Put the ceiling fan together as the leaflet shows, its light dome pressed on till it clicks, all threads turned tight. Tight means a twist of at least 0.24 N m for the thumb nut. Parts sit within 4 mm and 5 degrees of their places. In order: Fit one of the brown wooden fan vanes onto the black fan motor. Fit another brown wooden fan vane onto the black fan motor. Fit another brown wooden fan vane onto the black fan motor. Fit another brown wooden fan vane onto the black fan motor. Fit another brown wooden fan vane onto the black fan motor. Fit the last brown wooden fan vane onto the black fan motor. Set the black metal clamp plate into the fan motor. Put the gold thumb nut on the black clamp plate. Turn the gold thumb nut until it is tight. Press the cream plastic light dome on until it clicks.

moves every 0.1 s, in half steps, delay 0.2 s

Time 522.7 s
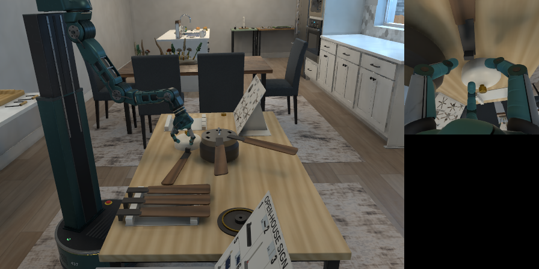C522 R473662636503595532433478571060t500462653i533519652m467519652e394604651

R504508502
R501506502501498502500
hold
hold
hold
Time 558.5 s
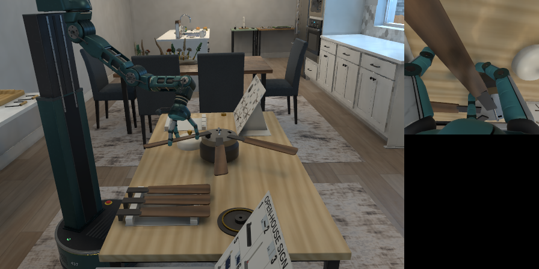C522 R468645602495600501545501589101t500418651i515509655m432539652e417582641

R498502501508494501500
hold
R500502503504494502500
hold
hold
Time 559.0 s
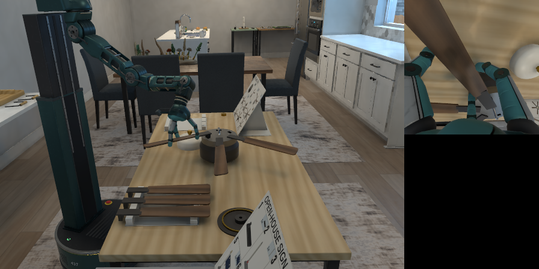C522 R467645602496600505545497589101t500418651i515509655m432539652e416581639

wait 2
R498502504501498502500
R498500507500502503500
R498500507498504501500
R498502507498504501500t500501502m502499501
R498502504t500500502
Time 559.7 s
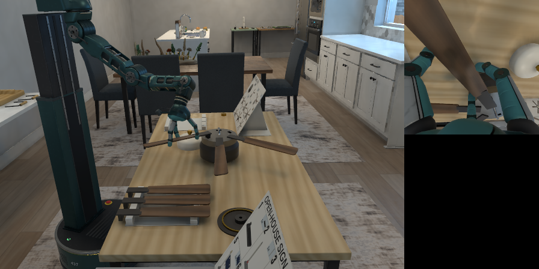C522 R467644603496600506546497589101t500418651i515509655m433539652e417581639

Rt500501503m503498501
Rt500499501m505497501
Rt500498500m507496501
Rt500498497m508495501
hold
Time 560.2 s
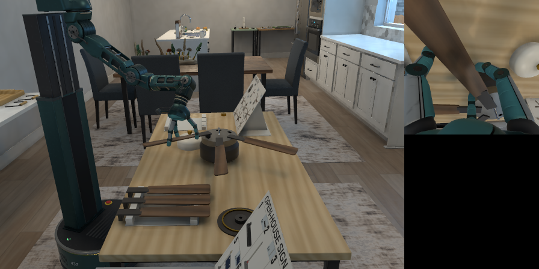C522 R467644604495600505549498587103t500416653i515509655m432539652e417581640

hold
hold
hold
R500502503498502501500
R500502506497504503500
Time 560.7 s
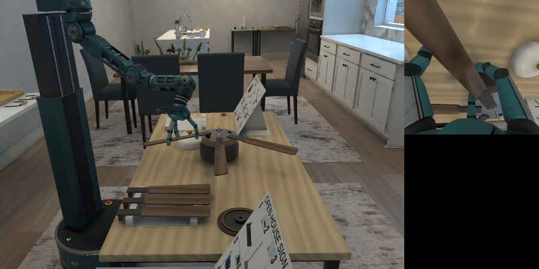C522 R467644604495600505549498587103t500414650i514508655m433539651e417581640

R500506506497504500500
R500510503496500498500
hold
R502504499500498500500
hold
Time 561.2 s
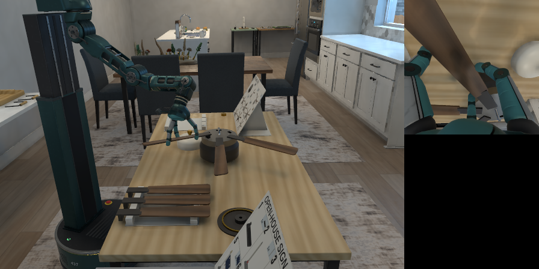C522 R467645604495600502551501586103t500414650i514508655m433539651e417581641

hold
hold
R498508501502500499500
R498514501500500497500
R498518501500500497500
R500518500500500497500
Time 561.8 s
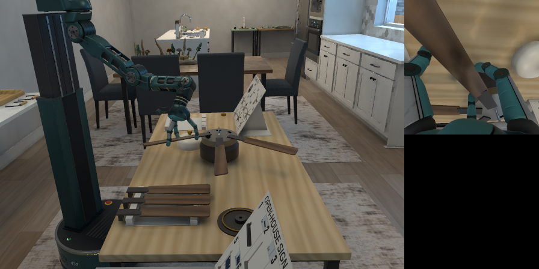C522 R467646604496600503551500586103t500414650i514508655m433539651e417581641

hold
R500506500
hold
hold
hold
hold
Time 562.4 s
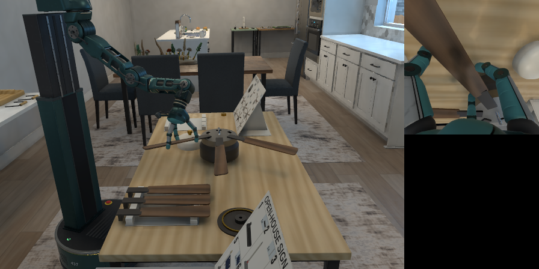C522 R467649604498600503551498586103t500414650i514508655m433539651e416583641

R500508500
R500512500502500499500
R500514500
R500512500
hold
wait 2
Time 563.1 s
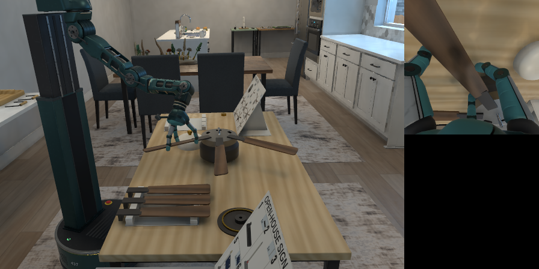C522 R466651604498600504551497586103t500414650i514508655m433539651e416583640

Rt500497500i508505499m494504499
Rt500500502
Rt500502503i508505499m494504499
Rt500495499i511507500m494503499
Rt500489495i507504501m495503499
Rt500483491i503502502m498501500
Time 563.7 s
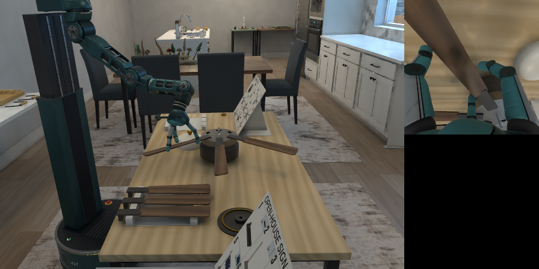C522 R466651604498600504551498586115t500413652i522513653m427542650e416583640

Rt500494496i501500500
Rt500504502i500500499
Rt500510505
Rt500508504i501501499m499500500
Rt500506502
